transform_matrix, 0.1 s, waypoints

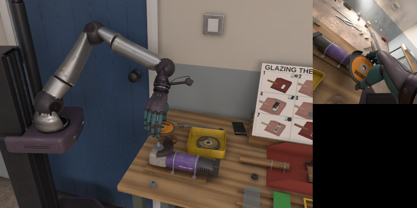R 524 -101 133, -2 -11 -99, -22 -97 11, 89, tips 15 -7 124, 21 99 125, 4 95 125, -13 91 121, -28 93 108. Base. Camera 577 -1032 735, -6 88 -47, 100 6 -2
matrix: 0.975 -0.222 -0.019 0.524 -0.222 -0.969 -0.111 -0.101 0.006 0.112 -0.994 0.133; gripper: 0.089; thumb: 0.015 -0.007 0.124; index: 0.021 0.099 0.125; middle: 0.004 0.095 0.125; ring: -0.013 0.091 0.121; little: -0.028 0.093 0.108
base: 0.000 0.000 0.000

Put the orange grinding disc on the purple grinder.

matrix: 0.968 -0.249 -0.019 0.513 -0.250 -0.963 -0.105 -0.154 0.008 0.106 -0.994 0.123; gripper: 0.074; thumb: 0.016 0.041 0.124; index: 0.020 0.066 0.125; middle: 0.005 0.079 0.124; ring: -0.012 0.088 0.122; little: -0.028 0.093 0.107
